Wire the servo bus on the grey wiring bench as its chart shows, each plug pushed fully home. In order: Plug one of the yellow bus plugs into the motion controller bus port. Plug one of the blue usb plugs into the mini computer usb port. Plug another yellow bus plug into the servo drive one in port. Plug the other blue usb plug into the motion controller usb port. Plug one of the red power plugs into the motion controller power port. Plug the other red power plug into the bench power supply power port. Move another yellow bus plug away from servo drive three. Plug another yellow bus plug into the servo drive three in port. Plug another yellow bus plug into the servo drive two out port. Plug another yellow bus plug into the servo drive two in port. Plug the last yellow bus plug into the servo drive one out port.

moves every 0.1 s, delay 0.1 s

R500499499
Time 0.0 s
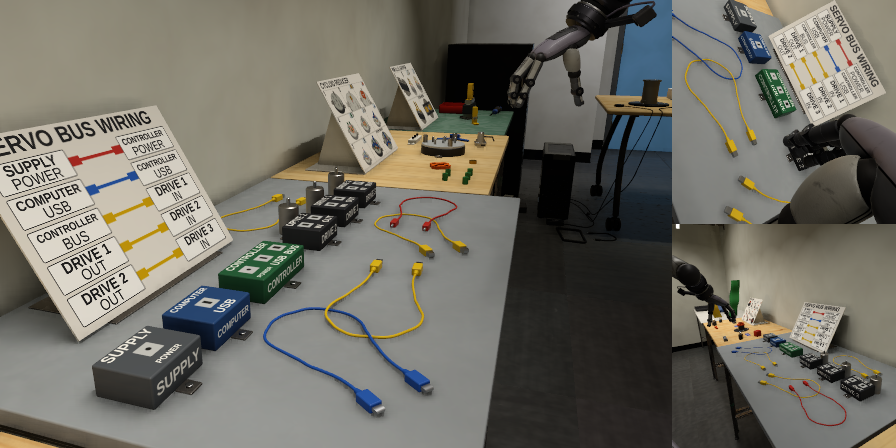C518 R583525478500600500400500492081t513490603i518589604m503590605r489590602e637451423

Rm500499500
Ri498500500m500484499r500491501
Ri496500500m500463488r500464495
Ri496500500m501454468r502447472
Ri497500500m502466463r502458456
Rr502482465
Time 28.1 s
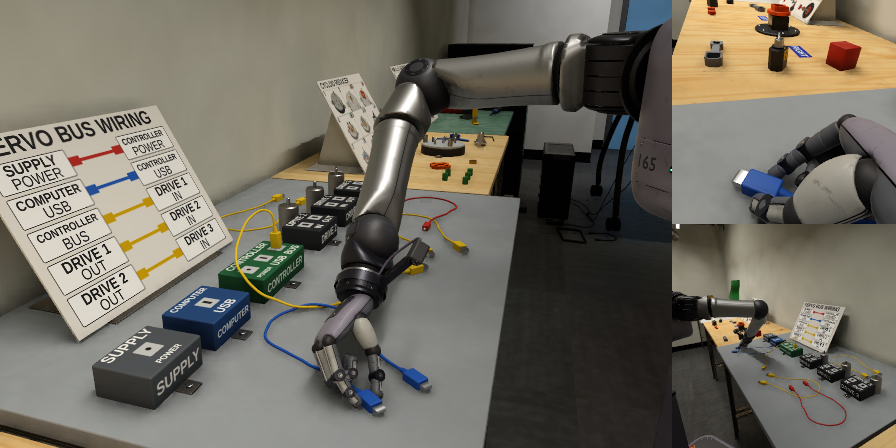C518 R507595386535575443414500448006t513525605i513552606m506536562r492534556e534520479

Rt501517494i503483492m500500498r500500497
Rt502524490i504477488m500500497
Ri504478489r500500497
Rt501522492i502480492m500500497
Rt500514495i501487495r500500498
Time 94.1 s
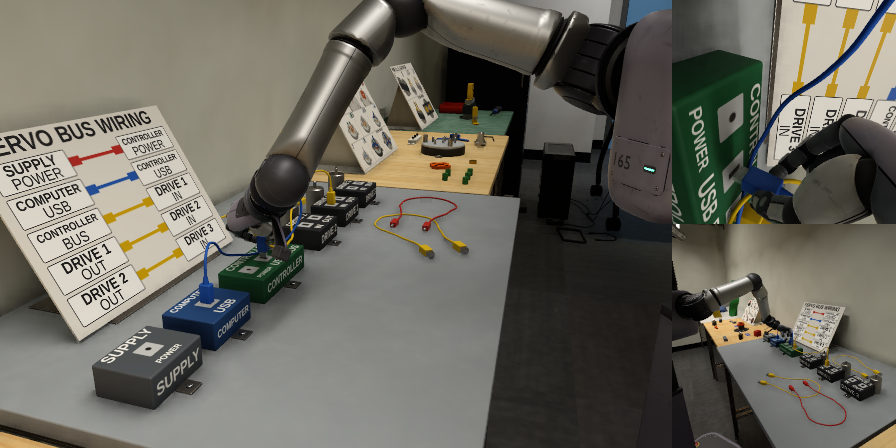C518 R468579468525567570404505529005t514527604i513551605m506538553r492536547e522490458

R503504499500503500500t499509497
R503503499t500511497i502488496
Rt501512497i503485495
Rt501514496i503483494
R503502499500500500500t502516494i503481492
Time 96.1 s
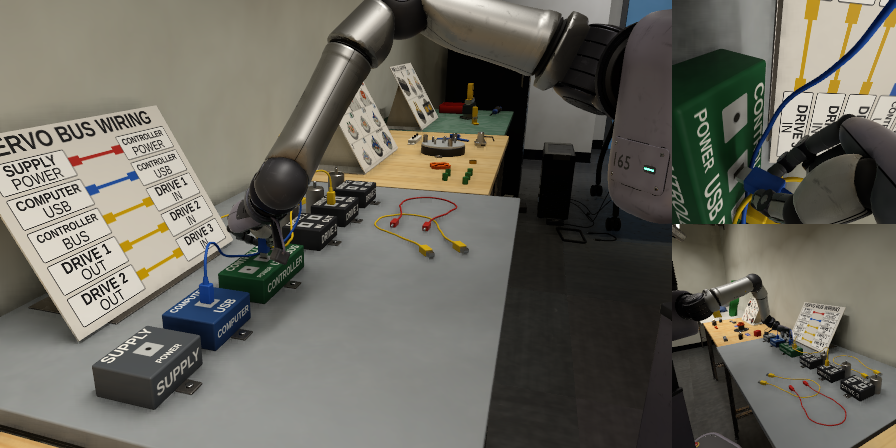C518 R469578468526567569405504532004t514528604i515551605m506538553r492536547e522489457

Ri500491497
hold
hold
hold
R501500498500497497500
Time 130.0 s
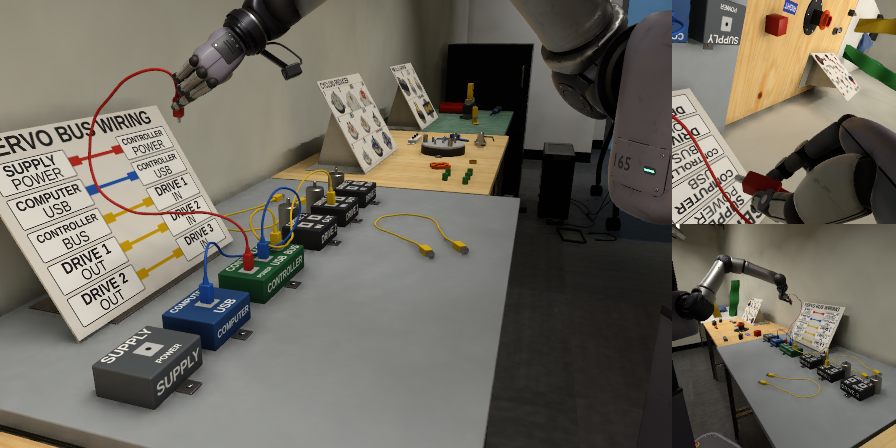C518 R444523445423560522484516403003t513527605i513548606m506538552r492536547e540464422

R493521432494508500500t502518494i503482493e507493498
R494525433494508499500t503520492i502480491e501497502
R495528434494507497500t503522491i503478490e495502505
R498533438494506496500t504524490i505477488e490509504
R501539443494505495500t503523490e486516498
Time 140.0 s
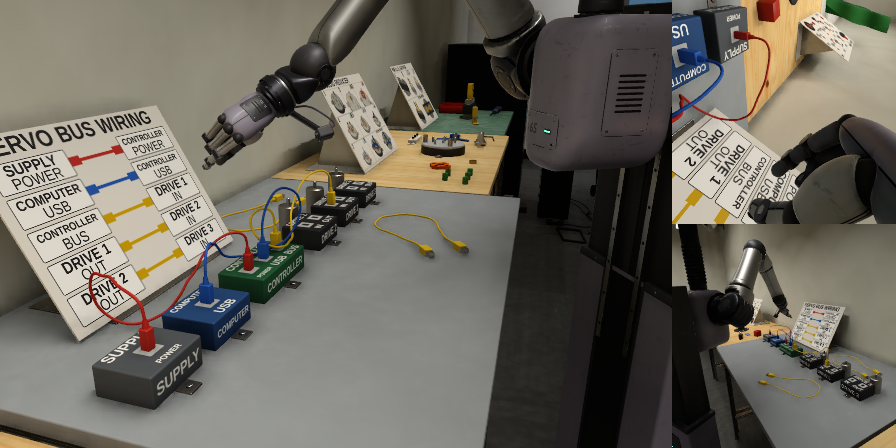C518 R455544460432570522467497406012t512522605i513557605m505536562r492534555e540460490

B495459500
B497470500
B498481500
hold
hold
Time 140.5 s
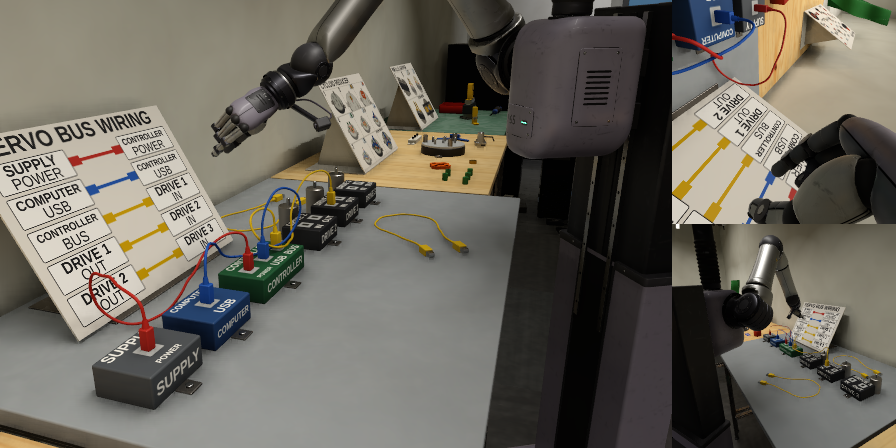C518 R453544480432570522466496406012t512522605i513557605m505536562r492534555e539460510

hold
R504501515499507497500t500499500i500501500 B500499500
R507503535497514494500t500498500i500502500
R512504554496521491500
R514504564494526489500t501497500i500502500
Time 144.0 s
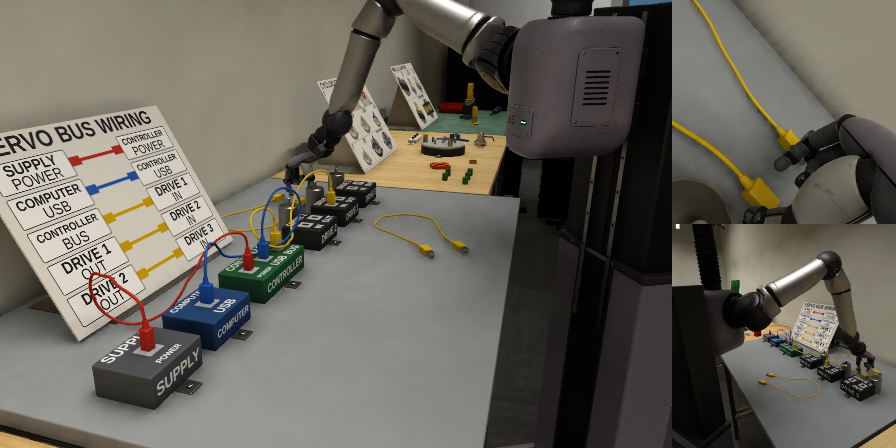C518 R477591583500600500411500545021t513516605i513563605m505536562r492534555e530479565

R501510499t500501500i500499500
R501506499
R501504500
Rt500501500
hold
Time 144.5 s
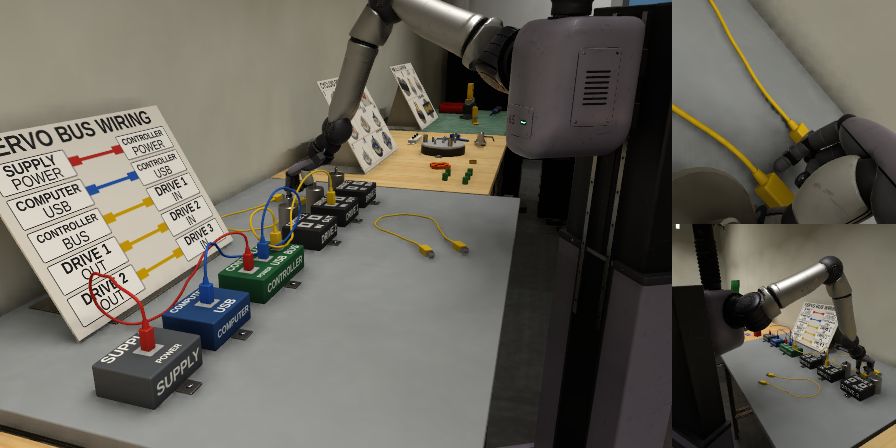C518 R477595583500600500411500546020t513517605i513562605m505536562r492534555e528483565

hold
Rt500505500i500495500
hold
Rt500505500i500495500
Rt500505500i500494500
Rt500504500i500494500
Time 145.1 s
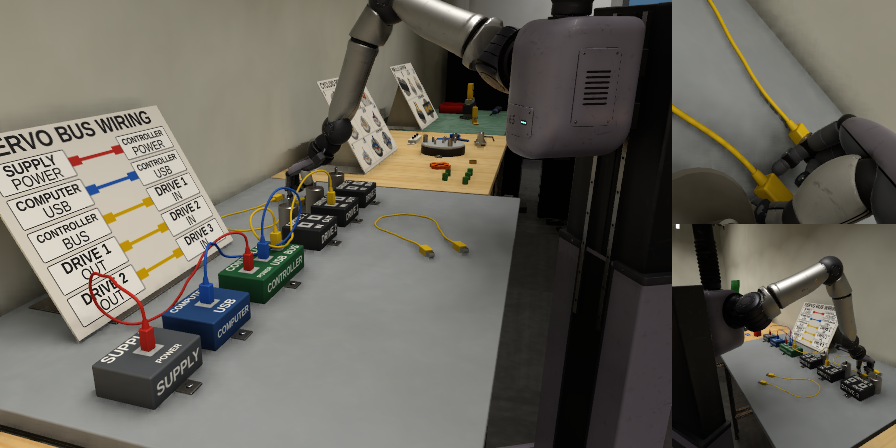C518 R477595584500600500411500546011t513523605i513558606m505536562r492534555e528483566

Rt500504500i500494500
Rt499504500i500493500
Rt500505500i501493500
Rt500501500i501493499
Rt501509497i502488496m500500499
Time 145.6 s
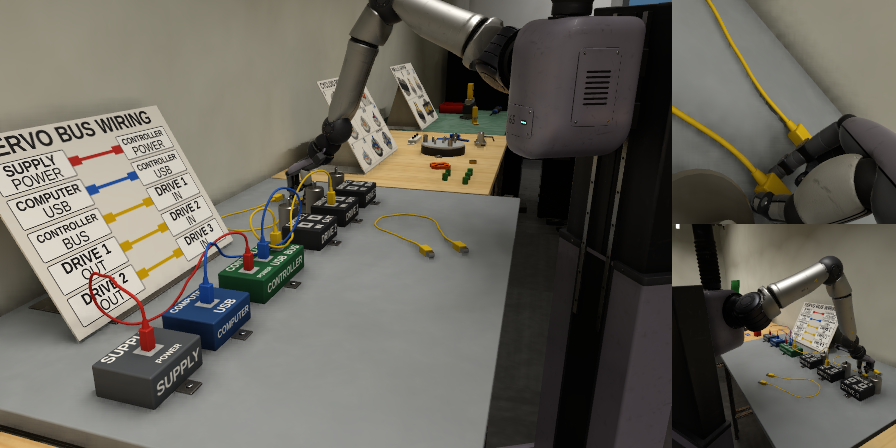C518 R477594584500600500411500546005t513527605i513552607m505536562r492534555e528483566

Rt502518493i503480492m500500497r500500498
Rt503526489i504476488
Rt503525489m500500497r500500497
Rt503525489i505476488m500500497
Rt503524490i504476489r500500498
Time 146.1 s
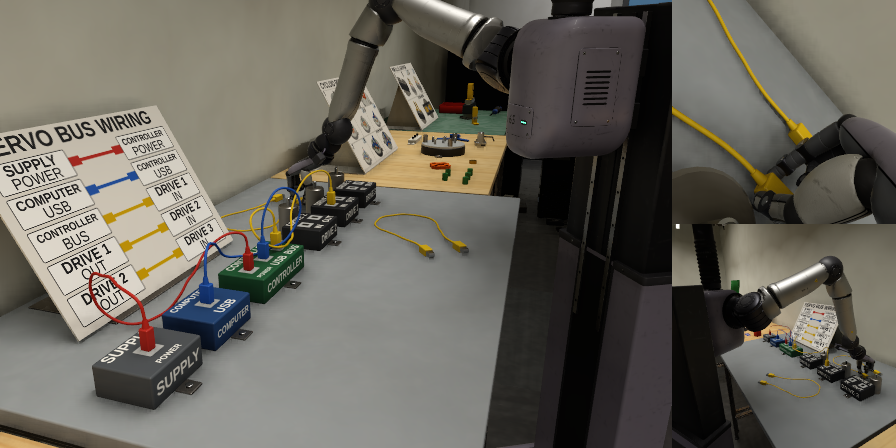C518 R477595584500600500411500546003t513528604i514550606m505537558r492534552e528483566

Rm500500497r500500498
hold
Rm500500498r500500498
R500498499m500500498r500500498
R500487499
R500475499500499499500
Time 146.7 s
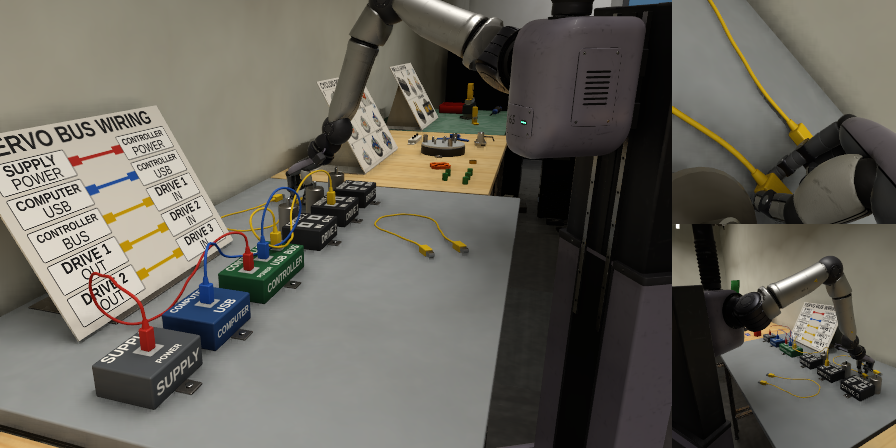C518 R477595583500600500411500546003t513528604i513550606m505537554r492534549e528483566

R500465498500496498500m500501499r500501499
R500461497500491496500
R500461497501483493500
R499461497501477490500
R499461496501472489500i505477489m500500499r500501499
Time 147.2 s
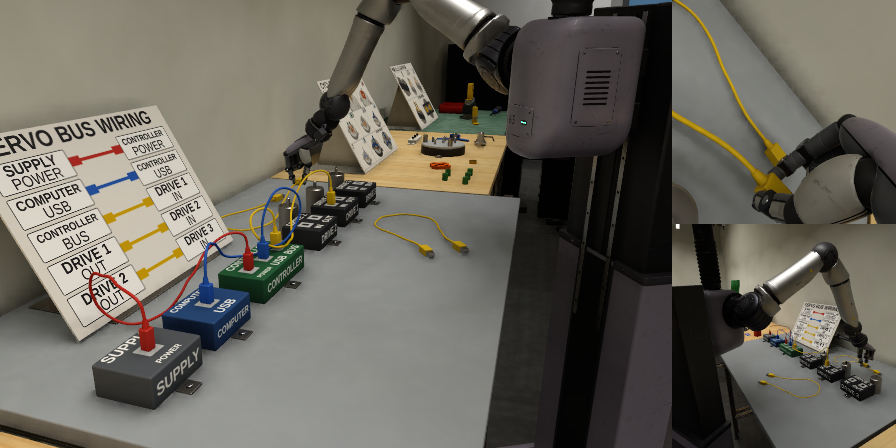C518 R477580583505600501406505534003t513528604i513550606m505538553r492535548e533473563

R500461494501470488500
R503461491502468488500
R505462488502468489500
R506463484502468489500
R508466481501468490500e516491504
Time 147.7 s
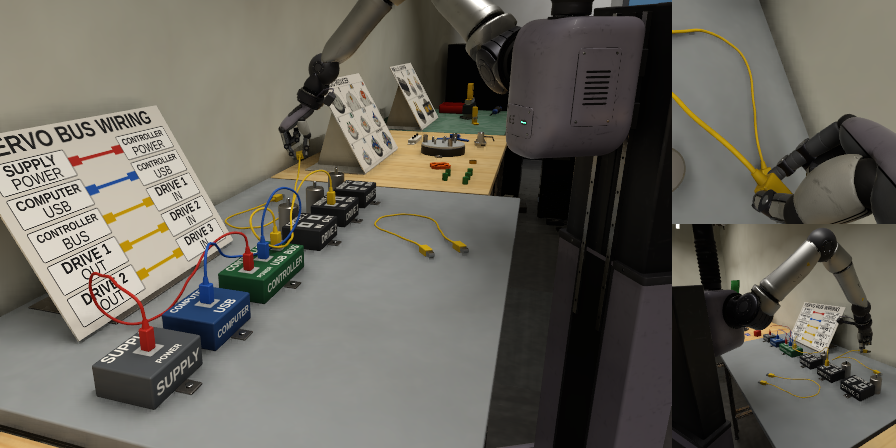C518 R478564580520598509403521491003t513528604i513550606m505538552r492536547e543466567

R510469477501467490500
R512472473501467491500
R514476470501467491500
R515479468501468492500
R516482467501467492500
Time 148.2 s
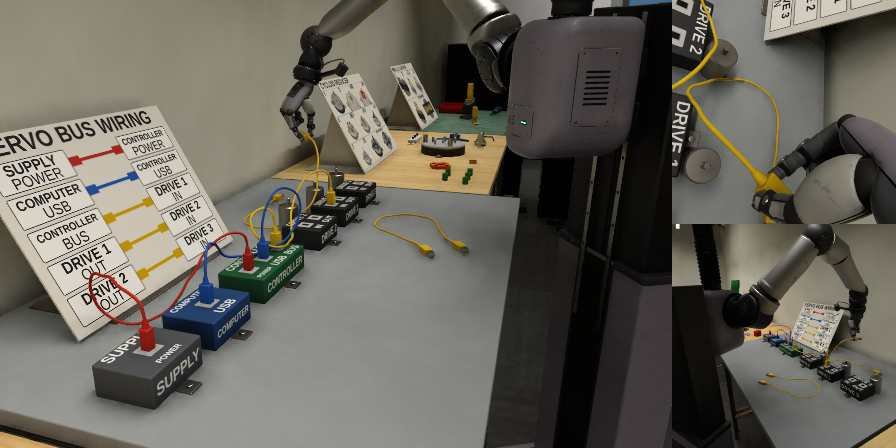C518 R483551569526594524425535444003t513528604i513550606m505538552r492536547e550462568

R516485466501467492500
R516488465500467492500
R517491464500467492500
R517493463499467493500
R517494463499467493500
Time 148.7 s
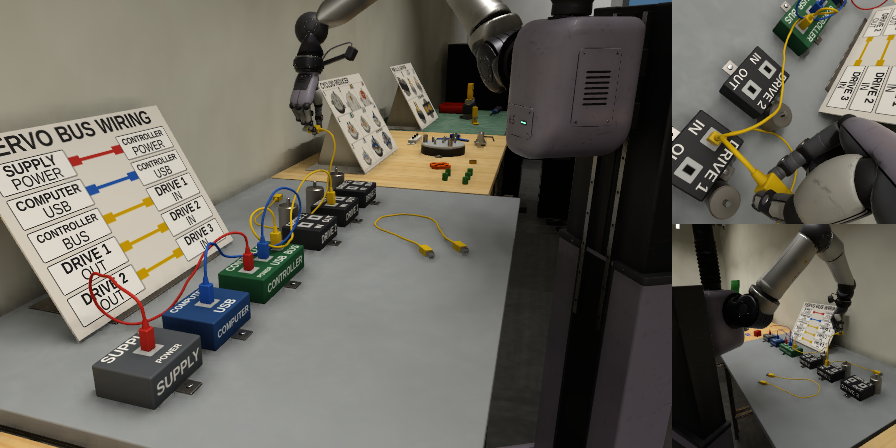C518 R489547556522591535459541419003t513528604i513550606m505538552r492536547e551460567

R518495463499467494500
R518496463499467494500
R517497463498467494500
R517498463498467494500
R517499463497467494500
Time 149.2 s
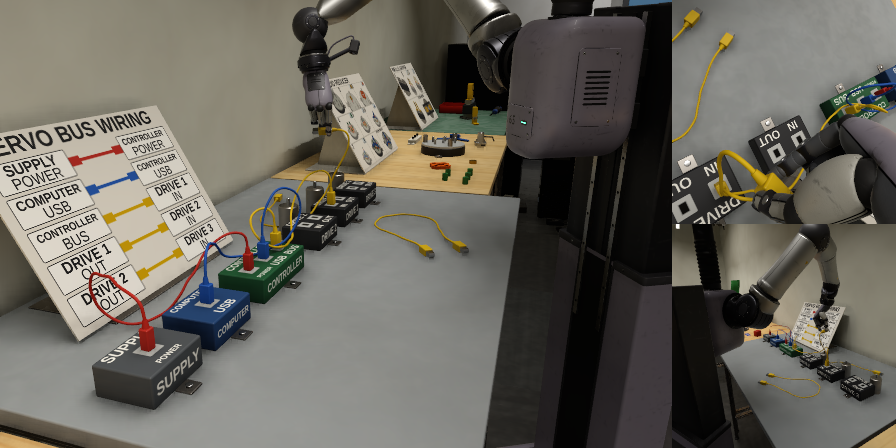C518 R496545541510590542506542409003t513528604i513550606m505538552r492536547e548460565

R517500463497467494500
R517500463497467494500
R517501463497467494500
R517501463497468494500
R517502463496468494500
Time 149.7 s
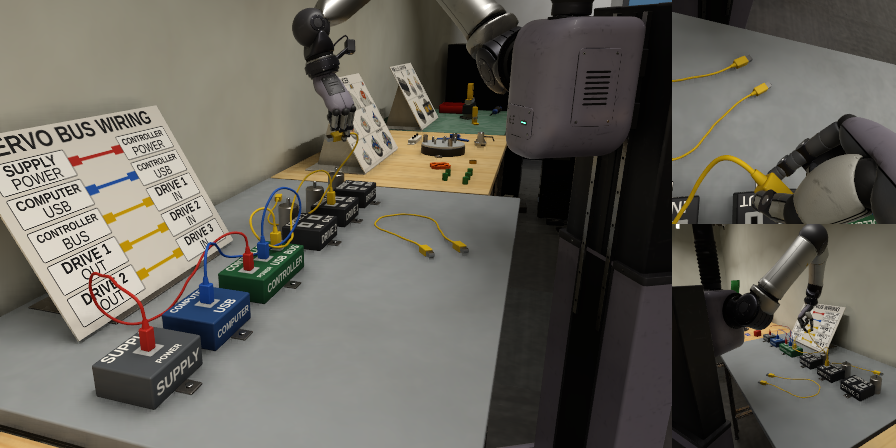C518 R503545524496591540556535425003t513528604i513550606m505538552r492536547e542461559

R517503463496468494500
R517505463496467494500
R517507464496467493500
R517509464495467493500
R517511465495468493500
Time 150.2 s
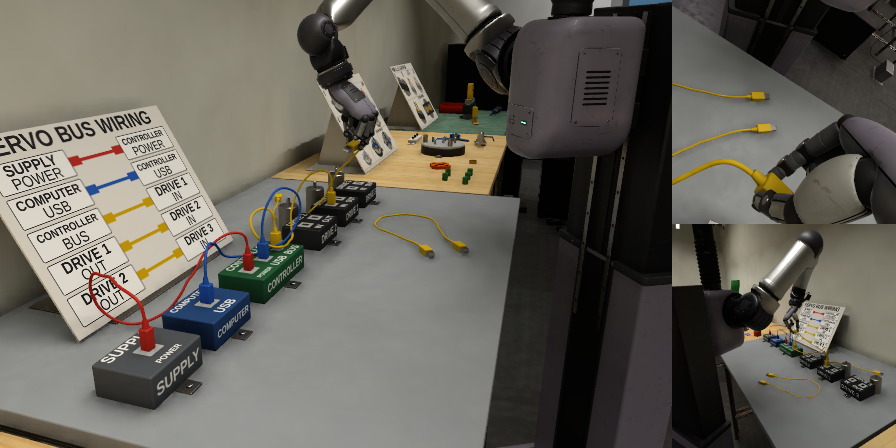C518 R510548509488594531588525459003t513528604i513550606m505538552r492536547e534464550

R516514465495468493500
R515518466495468493500
R514522468495467493500
R512527472494467493500
R511531477494467493500
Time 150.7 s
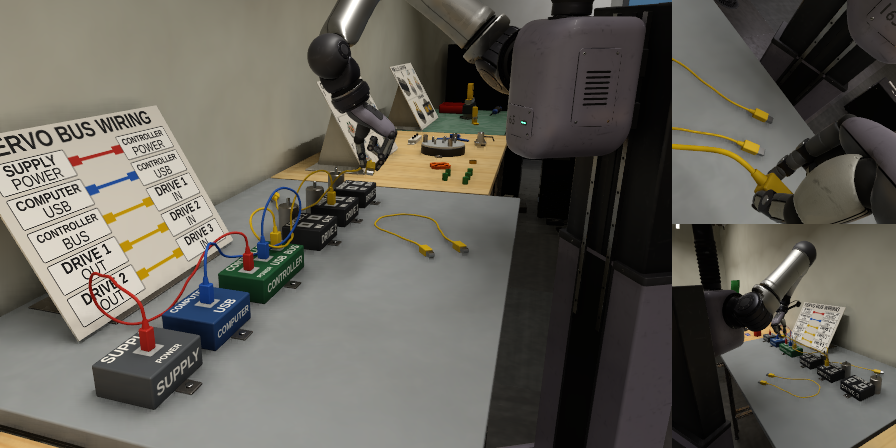C518 R515555496486597519599515499003t513528604i513550606m505538552r492536547e527468540

R508535483495468492500
R506538487495468492500
R504541491495468492500
R503541494495469492500
R503539496496471493500
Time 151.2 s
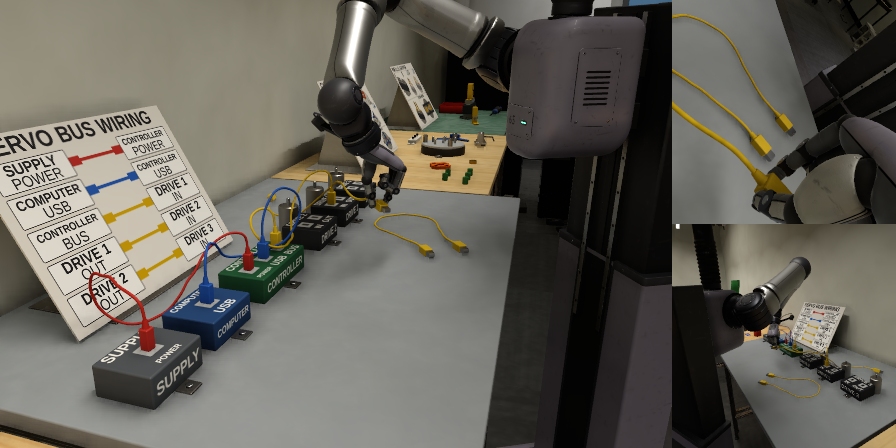C518 R518571489492600506590505544003t513528604i513550606m505538552r492536547e519479529

R502535496496474494500
R502533496497480495500
R502531496498486497500
R502529498499492498500
R501527498
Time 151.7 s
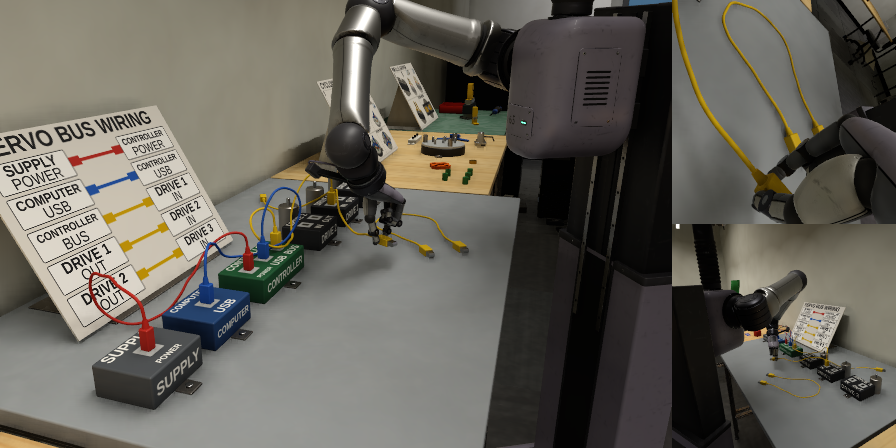C518 R519586487500600500571500570003t513528604i513550606m505538552r492536547e515491521

R501523499
R501518499
R501510500
R501504500
hold
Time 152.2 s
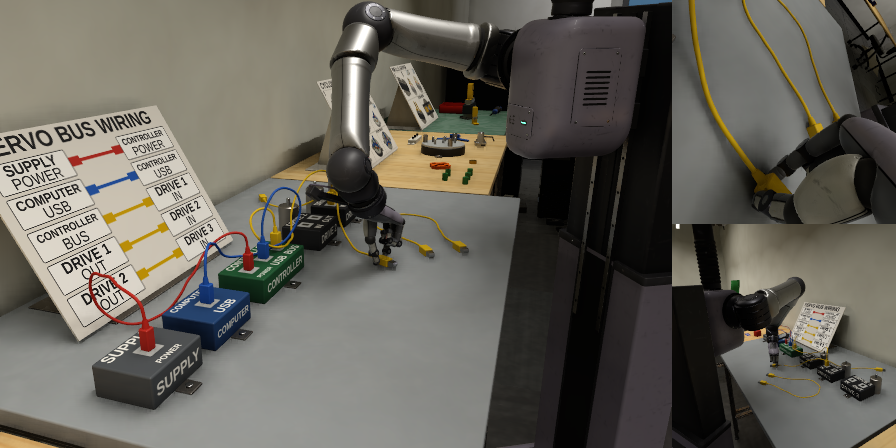C518 R519594487500600500570500571003t513528604i513550606m505538552r492536547e514497518

hold
hold
R505498493500501500500
R510497487500502500500
R513498482500503500500
R514499482500503500500
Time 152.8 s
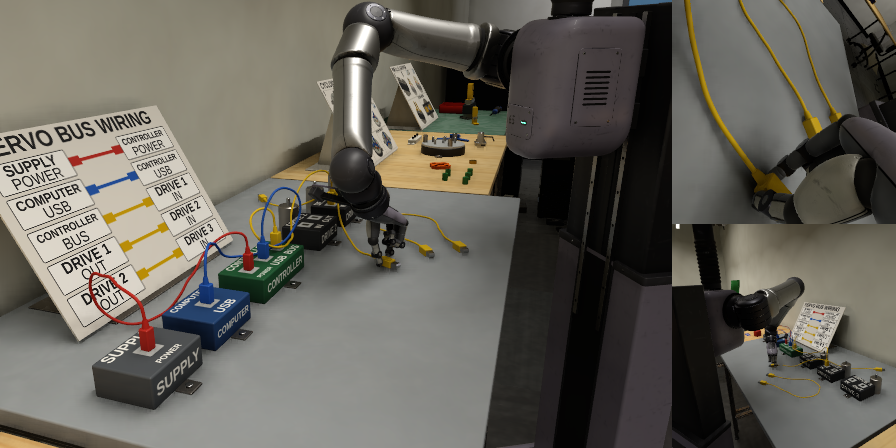C518 R521594485500600500571500571003t513528604i513550606m505538552r492536547e514497517

R512501484500503500500
R510502487
R506501491
R504500495500501500500i504478490r500501500
hold
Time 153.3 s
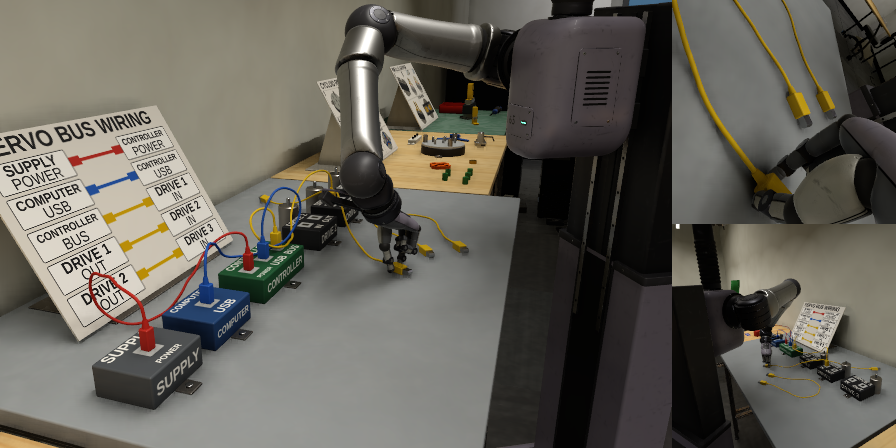C518 R525594479500600500573500568003t513528604i513550606m505538552r492536547e515499512

R501500500
hold
hold
hold
Rt502518493i502482493
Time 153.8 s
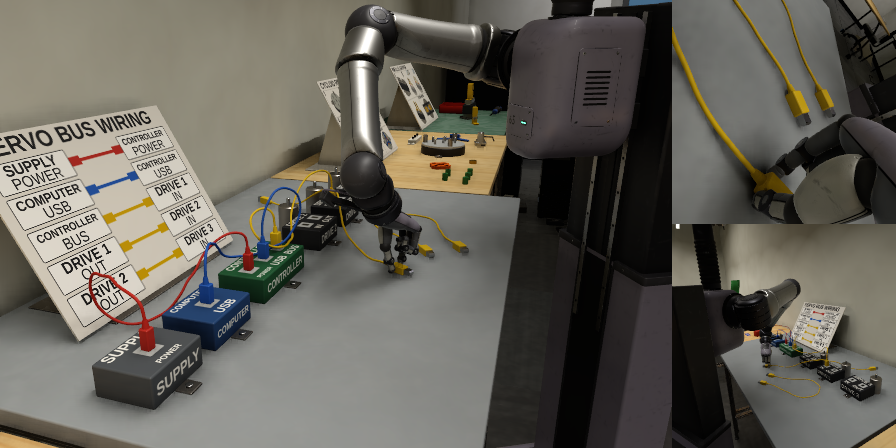C518 R525595479500600500573500568003t513528604i514550606m505538552r492537547e515499512

Rt501506498i501494498
Rt500499500i500501500
Rt500498500i499502500
Rt500497500i499503500
Rt500496500i500503500
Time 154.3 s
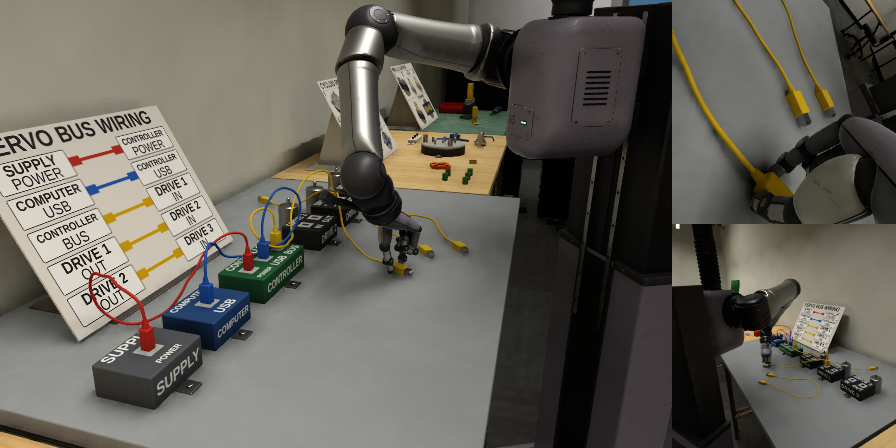C518 R525595479500600500573500568007t513525605i514553606m505538552r492537547e515499512

Rt500493500i499508499m500499504r500498504
Rt500495500i499506499m500500505r500498505
Rm500500506r500498506
Rm500500505r500499504
R501496500t500499500m500500504r500500503
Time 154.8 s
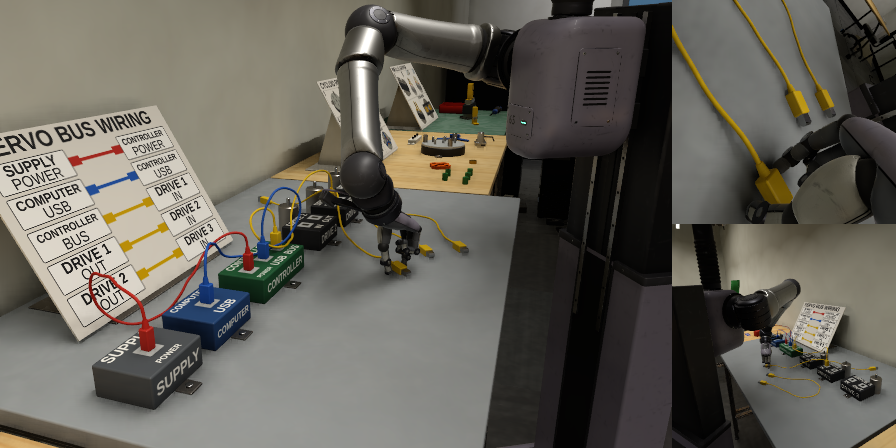C518 R525595479500600500573500568017t513519604i513560605m505537558r492534553e515499512

R500480500m500500503r500500502
R500461500501500501500t500499500
R500441500503500503500
R500429503506500505500t500499500i500501500
R495425511508500507500e517451517
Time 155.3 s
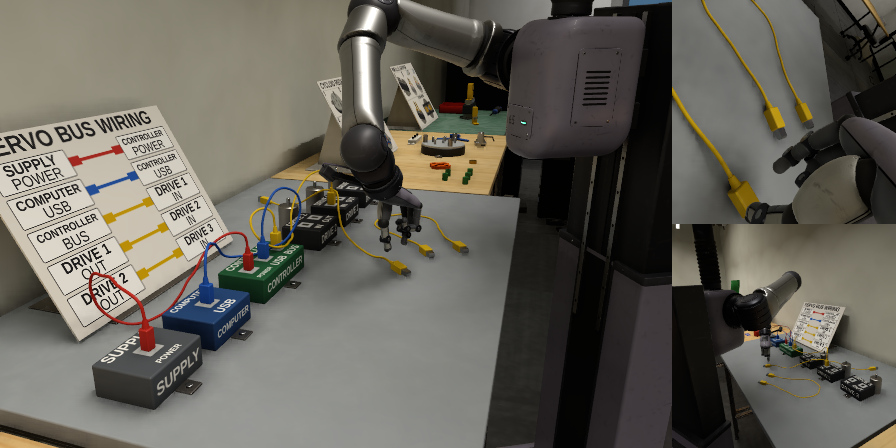C518 R525581479498600501573500568018t513518604i513560605m505537562r492534555e516491514

R489428521509500508500t500499500e518455522
R480438534509500508500t500499500
R472449546510500508500t500499500i499501500
R467461556510500508500t500499500
R464470560510500508500t500499500
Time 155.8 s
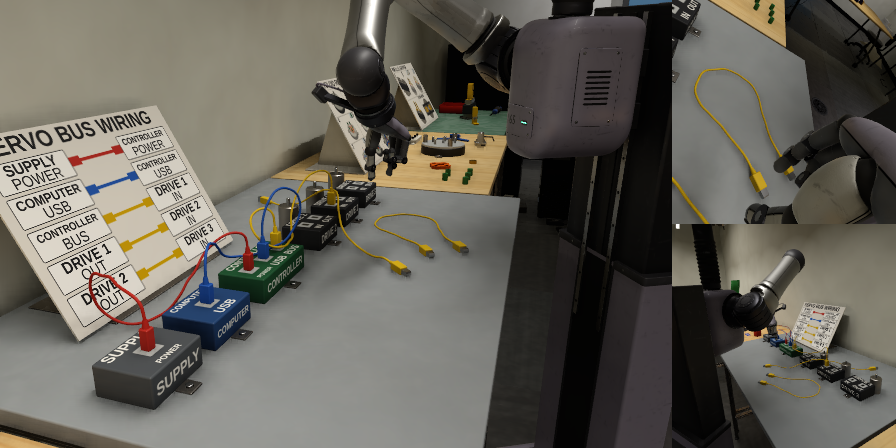C518 R517554492487598513573501568019t512517604i513562605m505537562r492534555e523472525

R462478563510500508500t500499500i500501500
R461483565510500508500t500499500
R460488566510500508500t500499500
R460492566509500508500
R460497566509500509500
